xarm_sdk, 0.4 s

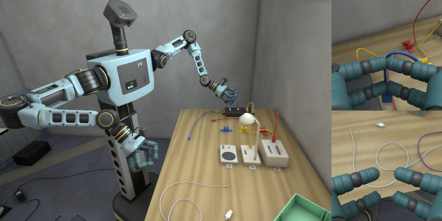R 473 -291 171, 65 17 -74, 26 -97 0, 16, tips 19 -16 109, 19 16 109, -19 16 109, -19 -16 109. L 481 436 135, 90 6 -44, 5 -100 -4, 0, tips 19 5 109, 19 -6 110, -19 -6 109, -19 6 109. Base. Camera 860 -629 617, -60 67 -43, 77 62 -11
right.set_servo_cartesian([472.9, -291.4, 170.6, 180.0, -41.9, 14.8])
right.set_gripper_position(120)
right.move_thumb(18.6, -15.8, 109.3)
right.move_index(18.6, 16.1, 109.2)
right.move_middle(-18.6, 15.8, 108.9)
right.move_ring(-18.6, -15.9, 108.8)
left.set_servo_cartesian([481.0, 436.0, 134.8, -175.4, -64.0, -1.0])
left.set_gripper_position(0)
left.move_thumb(18.6, 5.1, 109.4)
left.move_index(18.6, -6.3, 109.6)
left.move_middle(-18.6, -6.1, 108.6)
left.move_ring(-18.6, 5.8, 108.8)
base.move(0.0, 0.0, 0.0)

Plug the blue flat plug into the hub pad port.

right.set_servo_cartesian([472.7, -291.1, 170.8, 179.9, -41.9, 14.8])
right.move_thumb(18.6, -15.7, 109.8)
right.move_index(18.6, 16.3, 109.3)
right.move_middle(-18.6, 15.6, 109.4)
right.move_ring(-18.6, -16.0, 109.6)
left.set_servo_cartesian([487.6, 475.0, 129.3, -138.4, -83.4, -20.9])
left.move_thumb(18.6, -6.0, 99.9)
left.move_index(18.6, 10.3, 94.5)
left.move_middle(-18.6, 8.9, 95.1)
left.move_ring(-18.6, -9.3, 95.2)
